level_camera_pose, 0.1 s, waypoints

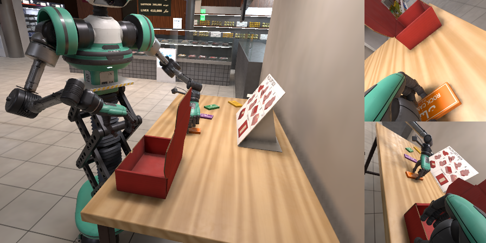R -208 354 728, 16 98 14, 76 -21 61, 31, tips 15 24 124, 21 70 126, 4 70 125, -13 71 122, -27 72 109. L 48 472 1023, 1 100 0, 12 0 99, 24, tips 15 -19 124, 15 -73 125, 6 -44 71, -10 -40 64, -21 -39 57. Base. Camera 487, 2 39 92, 100 -4 0
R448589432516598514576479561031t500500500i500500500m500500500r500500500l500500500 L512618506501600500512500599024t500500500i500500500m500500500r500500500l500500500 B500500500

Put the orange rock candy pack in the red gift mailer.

R448588432516598514576479561031i500500499l501499500 L512618506501600500511500599009t502476494i503524493m500500498r500500498l500500498
